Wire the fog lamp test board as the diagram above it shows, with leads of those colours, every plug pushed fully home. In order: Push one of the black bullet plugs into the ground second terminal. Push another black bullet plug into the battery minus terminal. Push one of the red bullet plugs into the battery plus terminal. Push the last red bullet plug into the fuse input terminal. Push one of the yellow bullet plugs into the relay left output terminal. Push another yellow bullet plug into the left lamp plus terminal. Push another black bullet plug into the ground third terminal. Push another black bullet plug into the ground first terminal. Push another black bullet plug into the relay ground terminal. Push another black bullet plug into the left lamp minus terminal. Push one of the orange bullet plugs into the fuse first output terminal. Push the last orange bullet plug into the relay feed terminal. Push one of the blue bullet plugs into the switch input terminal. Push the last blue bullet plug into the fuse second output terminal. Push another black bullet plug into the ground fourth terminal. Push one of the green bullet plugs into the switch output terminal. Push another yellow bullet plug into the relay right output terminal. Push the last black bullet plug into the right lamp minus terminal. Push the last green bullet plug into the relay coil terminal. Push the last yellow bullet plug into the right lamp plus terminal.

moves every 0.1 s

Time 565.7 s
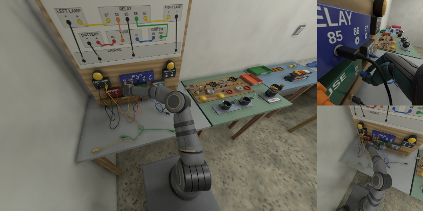C549 R477634403484577562596499526002t513526604i514545606m505537554e522580321 E485548

R495502508t504528487i505472484
R494502510t505528487i505471483m500501499
R494502511
R494502509
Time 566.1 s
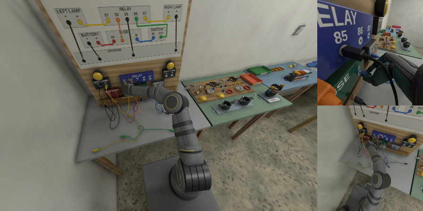C549 R476634405484577562597499526001t512528604i514546606m505538553e520582322 E485548

R494502509
R492503510
R492503510t505526488
R491503510
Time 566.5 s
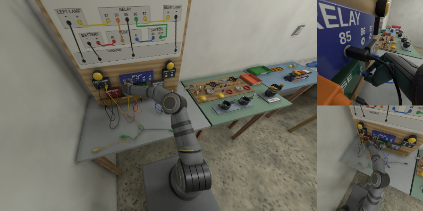C549 R475634406484577562597499526000t508530603i513547606m505538553e518583323 E485548

R492503510
hold
hold
hold
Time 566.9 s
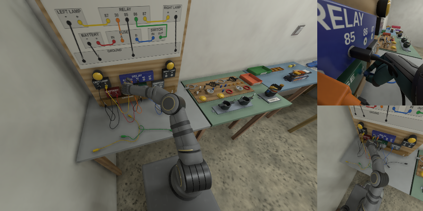C549 R474634407485577562597499525000t506531602i513548607m505538553e517584324 E485548

hold
R492502507
R491501507
R490500507
R490500507t510522490i507466481
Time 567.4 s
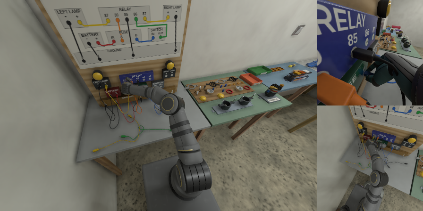C549 R474633408485577562597499525000t506531602i513549607m505538553e516585323 E485548

R490501504
hold
R491503504
R492503504
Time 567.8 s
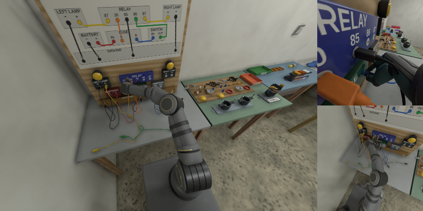C549 R473633408485577562597499525000t506532602i513550607m505538553e515585323 E485548

hold
R493502504
hold
hold
hold
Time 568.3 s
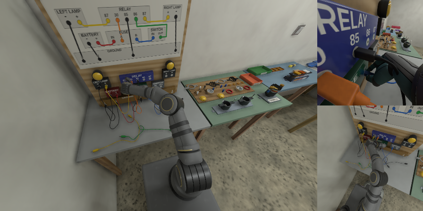C549 R473633408485577562597499525000t506532602i513550607m505538553e515585323 E485548

R492502504
Rt509520492i507468484
R495502503t504509497i503485495
R499502501t500499500i500499500e506500502
R502502500i500500499
R504501500t500497500i500500499
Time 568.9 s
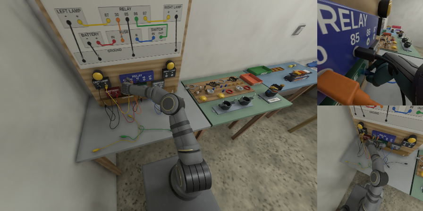C549 R474633407484577562597499526001t506532602i512553607m505538553e517584323 E485548

R504501499t500497500i500500499
R503500498t500496500i500503500
R503499495500500501500t503488502i499510499m500499504
R505497492t505484503i500512499m500500504
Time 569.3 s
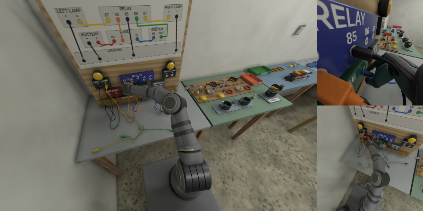C549 R475634406483577562596499526009t506525602i513556606m505538554e519583323 E485548

R507494484500499501500t505482502i500514499m500500504
R509490476t504489501i500509500m500500505
R513481469500498500500t502496500i500504500
R516471464500497500500m500499504
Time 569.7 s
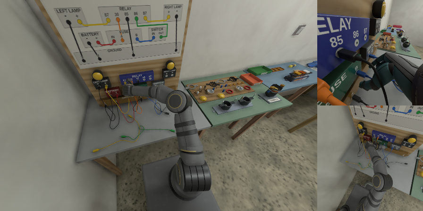C549 R477631400482576562596500528031t512510604i512569606m505537560e524577320 E485548

R522462464498494499500t501500500e534460473
R528458466495490498500
R533462473492487496500
R535470480489484495500
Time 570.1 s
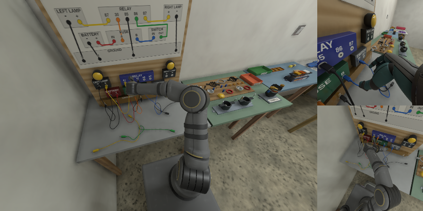C549 R485619389478579557593500536030t512510604i512569606m505537562e535564310 E485548

R536480488488482494500
R536487494487481493500e533486473
R535492498488480492500e531492479
R534495500488480492500e530497484
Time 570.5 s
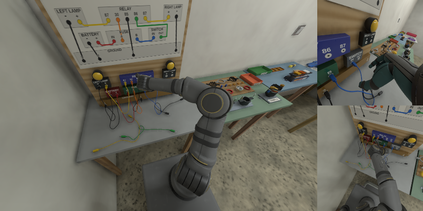C549 R495614386474587541584500554031t512510604i512569606m505537562e546558301 E485548

R534497502489480491500e527500487
R533499503489480491500e525503491
R532501504489480490500e523506494
R531503505490480489500e522508497
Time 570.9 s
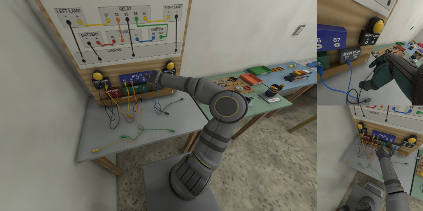C549 R506614386475594525570500571031t512510604i512569606m505537562e554559297 E485548

R531505506491481488500
R530505507491481488500
R529507508492481488500
R528508509492480487500
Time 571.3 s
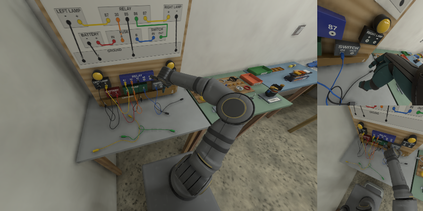C549 R516615387484598511554500584031t512510604i512569606m505537562e560562297 E485548

R528510509493480487500
R527511510494480486500
R527512511495481486500e511512506
R526513511495481485500e511512507
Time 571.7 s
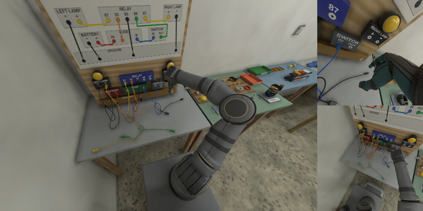C549 R524618389496600502536500593031t512510604i512569606m505537562e564565299 E485548

R526513511496481485500e510512506
R525513510497481485500
R523512509498483487500
R520510507499485489500
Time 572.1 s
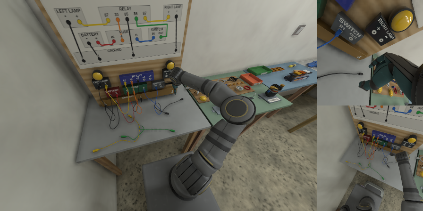C549 R533623393514599499514500599031t512510604i512569606m505537562e566568300 E485548

R514507505499490492500
hold
hold
hold
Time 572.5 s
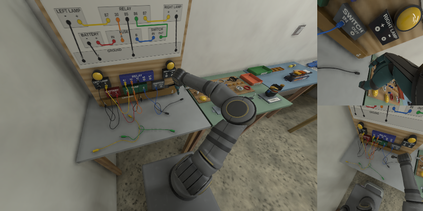C549 R537625394521598499505500600031t512510604i512569606m505537562e568569300 E485548

hold
hold
hold
R499500500
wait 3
R499495500500500499500t500501500
R497492498500500498500t500505500i500496500
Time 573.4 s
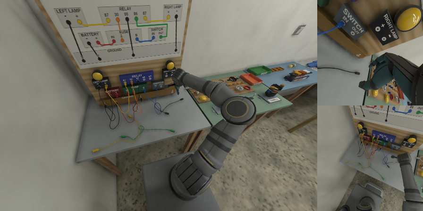C549 R537625394521598499505500600030t512510604i512569606m505537562e567569300 E485548

R490497491499500496500
R483508482499501493500t500501500i500499500
R474521473499501491500t501509499i501491499m500500499e486489500
R468531466499502489500t500501500i500498500m499500500e482490503
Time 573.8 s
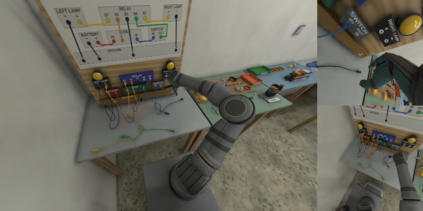C549 R532626390527596498506500600023t513514604i513564606m505537562e564566300 E485548

R464537461499502487500t501506499i501493499m500500499e478492508
R461540458499502486500t500497500i500503500m500500501e473495513
R462542459499502486500e470500519
R466544463499502487500e470506524
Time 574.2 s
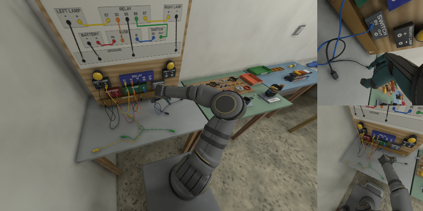C549 R521638377540591497508500600021t513516604i513563605m505536562e557564303 E485548

R475543473499502490500e475513527
R485541484499502493500
R494534494500501496500
R499526499500500497500
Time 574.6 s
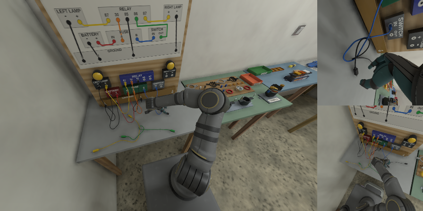C549 R515651370549587495510500600023t513514604i513564605m505537563e550569311 E485548

R501516501
hold
hold
hold
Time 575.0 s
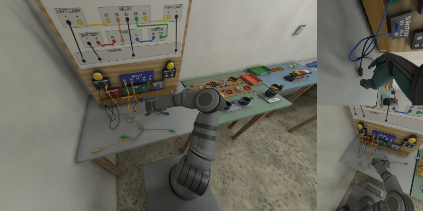C549 R515655370550586495510500600023t513514604i513564605m505537563e549571313 E485548

hold
R503504505500501501500t500503500i500497500
R506509509499502501500t500505500i500495500
R506515509i500495500
R505517507t500504500i500495500
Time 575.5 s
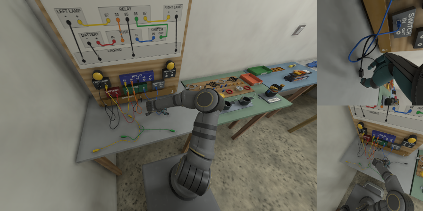C549 R516657372550587494511500599017t513518604i513560605m505537563e549572315 E485548

R502516504500501500500t500503500i500495500
R502513502t500503500i500495500
Rt500503500i500495500
R500504500t500503500i500495500
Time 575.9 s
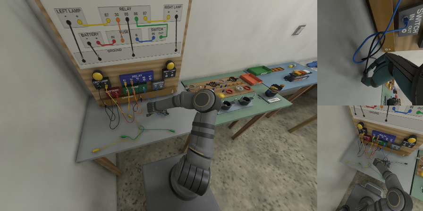C549 R517662373550587493512501599011t513522604i513554606m505537563e548575317 E485548

R500501500t499503500i500495500
Rt499504500i500494500
Rt500504500i501494500
Rt500504500i501494500
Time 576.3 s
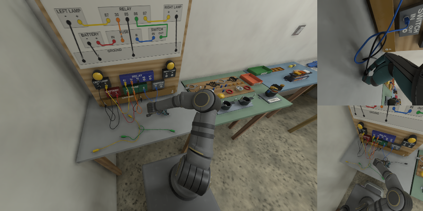C549 R517662373550587494512500599004t512525604i513548606m505537563e548575317 E485548

Rt501500500i500497499
Rt501504499i501494498m500500499
Rt501510497i502490496m500500497
Rt501513496i502489495
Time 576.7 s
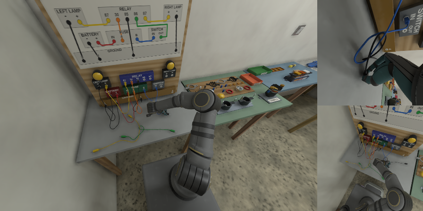C549 R517662373550587494512500599003t513526604i514546606m505537562e548575317 E485548

Ri502489495m500500497
Rt501513496i502488495m500500497
R500497500
R500491500500499500500m500500497
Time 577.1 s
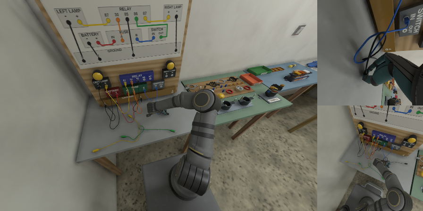C549 R517662373550587494512500599002t513527604i515546605m505537558e548575317 E485548

R500482500501496499500e505491491
R501472501501494499500e508485485
R503469503500489498500m500500498
R506471506500484498500
